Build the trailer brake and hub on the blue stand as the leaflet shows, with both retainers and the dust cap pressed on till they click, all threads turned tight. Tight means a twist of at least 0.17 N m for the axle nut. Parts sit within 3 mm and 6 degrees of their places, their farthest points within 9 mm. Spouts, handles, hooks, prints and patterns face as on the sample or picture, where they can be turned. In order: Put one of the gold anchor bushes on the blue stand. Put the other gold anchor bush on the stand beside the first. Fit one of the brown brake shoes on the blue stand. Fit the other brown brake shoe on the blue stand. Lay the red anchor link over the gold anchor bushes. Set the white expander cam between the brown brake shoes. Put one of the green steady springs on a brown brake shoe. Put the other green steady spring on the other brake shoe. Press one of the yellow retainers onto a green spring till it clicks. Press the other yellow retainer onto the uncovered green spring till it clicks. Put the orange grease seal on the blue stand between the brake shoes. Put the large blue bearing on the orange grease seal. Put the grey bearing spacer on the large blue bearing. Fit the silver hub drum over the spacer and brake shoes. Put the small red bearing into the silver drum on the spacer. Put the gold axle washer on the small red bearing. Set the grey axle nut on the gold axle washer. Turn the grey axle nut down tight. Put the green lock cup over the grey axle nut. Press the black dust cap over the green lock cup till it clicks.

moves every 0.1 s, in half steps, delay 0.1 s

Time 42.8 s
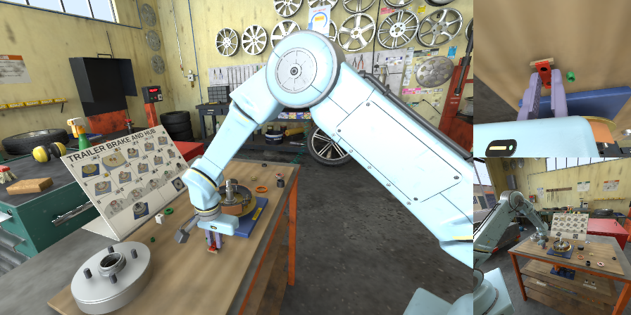C521 R476607367500600500409500540016e527499337

hold
hold
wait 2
R500484500
R501466502
R503446503
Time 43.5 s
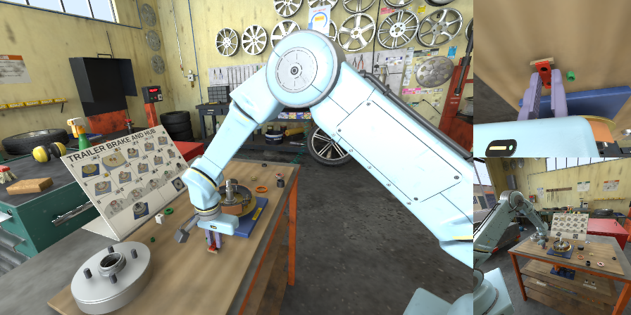C521 R476605367500600500409500540015e527498336

R505432509
R518428524e538472500
R531432544
R543456562
R549476572
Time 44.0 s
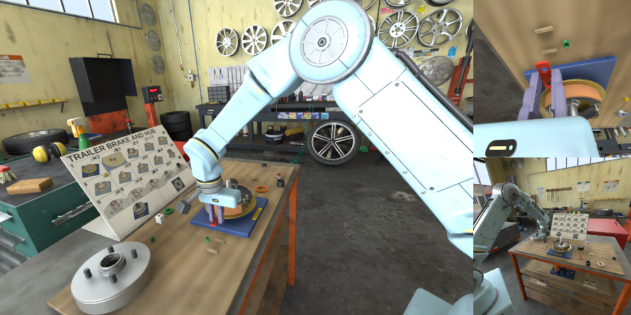C521 R480588372500600500408500540015e536491335

R553488579
R555494579
R552502576
R545508567
R532516546
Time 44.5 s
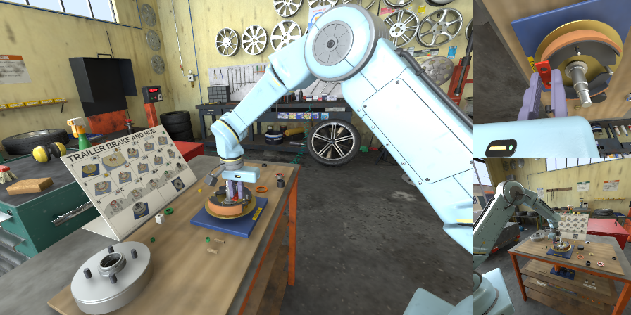C521 R494585393500600500408500540015e544492344

R519522525
R508516510
R501506504500502500500
hold
hold
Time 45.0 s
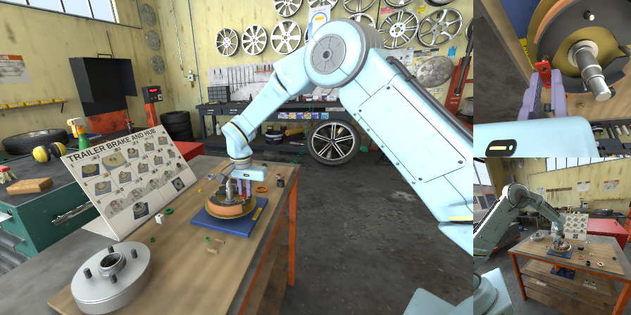C521 R499588400500600500409500541015e545494349

R501504497
R501508497
R499510498
R500510500
R500510500
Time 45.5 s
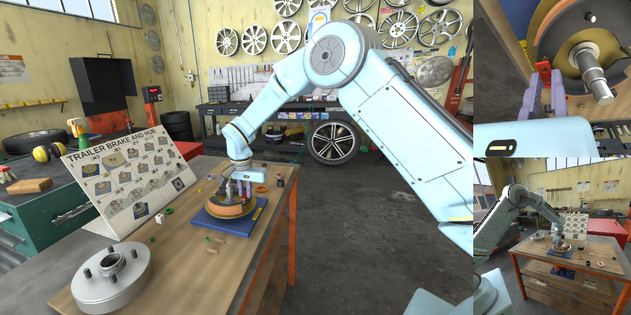C521 R499590400500600500409500541015e545495349

R500512500
R500514500
R500514500
R500508500
hold
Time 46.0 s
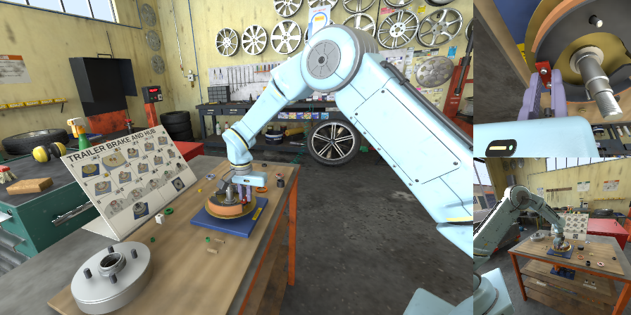C521 R499593400500600500409500541015e544496350

hold
R500500500500500500510
R500500500500500500506
hold
hold
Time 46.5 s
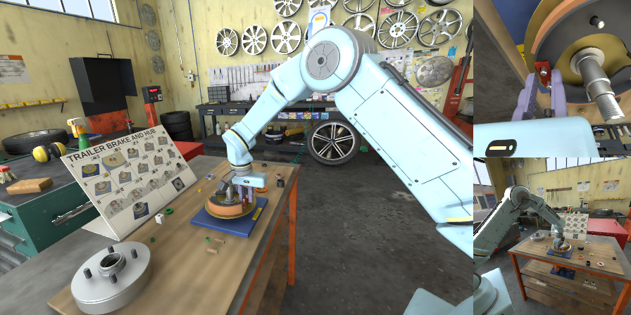C521 R499593400500600500409500541021e544496350

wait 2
R498498501
R498494501
R498478501
R500456500501498502505
R498432501503486503500
R494416500503472503500
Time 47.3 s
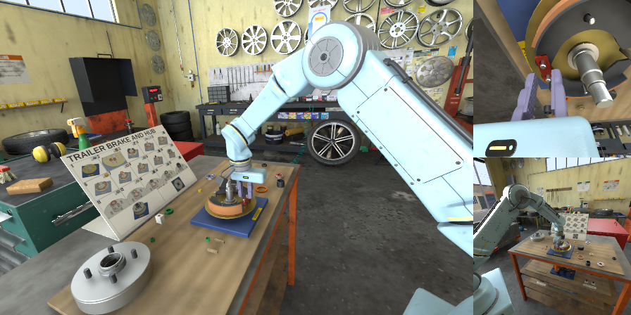C521 R498588400499600500409499541022e545494348

R470414499504462505500
R446430497506456506500
R418470495507452508500
R403508494509450508500
R395528494511448507500e458544526
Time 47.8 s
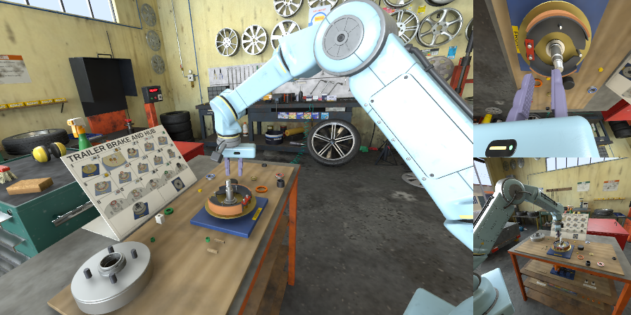C521 R487570399493600504400493505026e547491345

R394530491511446507500e454548526
R399530493511446507500
R397532494513446506500
R399530493515448506500
R397530494516450505500
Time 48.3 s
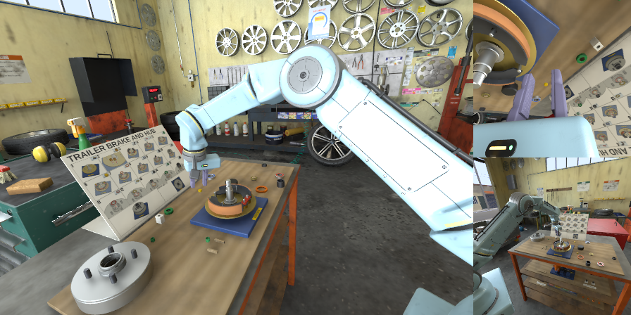C521 R459578397484598508412489455026e533505351

R397532494516452505500
R399538493516452503500
R411548493516458503500
R425558495514464504500
R453556498509472503500
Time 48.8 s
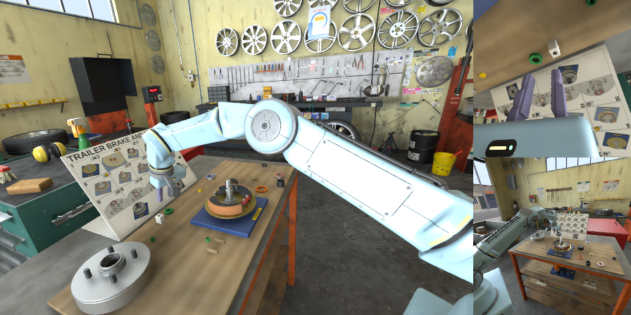C521 R432587395476596513441496419026e516525351

R479548501507482502500
R494526500504492501500
hold
hold
hold
